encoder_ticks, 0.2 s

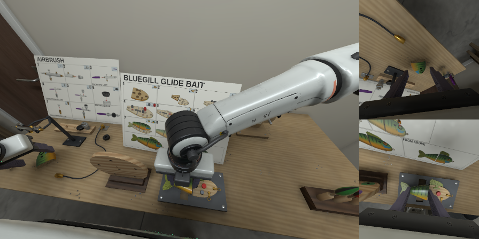R joints 108 7 -106 120 -82 70 -69, 273 13 43, 1 -1 -100, -1 -100 1, 57. L joints 114 125 -115 137 48 -81 -118, 292 556 52, 36 40 -84, -74 68 0, 73. Torso joints 389. Base. Head 7 46. Camera 149 10 459, 69 8 -72, 12 -99 0
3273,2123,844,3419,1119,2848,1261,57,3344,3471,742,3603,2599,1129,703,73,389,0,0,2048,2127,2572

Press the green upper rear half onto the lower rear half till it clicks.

3265,2121,834,3418,1107,2841,1263,47,3345,3470,742,3602,2600,1129,703,73,389,0,0,2048,2126,2572
